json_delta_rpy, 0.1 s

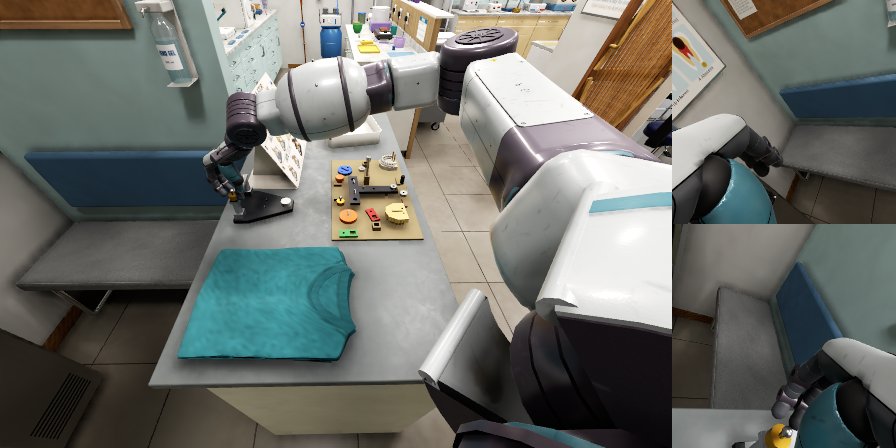R 778 -277 116, 0 -2 -100, 98 22 -1, 32, tips 21 32 153, 34 85 154, 9 84 154. L 720 175 466, 1 0 -100, -100 0 -1, 119, tips 22 14 152, 30 -130 154, 6 -130 154. Base. Head -47 45. Camera 169 -59 569, 48 -51 -71, -73 -68 0

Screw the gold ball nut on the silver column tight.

{"right": {"position": {"x": -0.2, "y": 0.3, "z": -0.9}, "rotation": {"roll": 0.2, "pitch": 0.4, "yaw": 6.2}}}
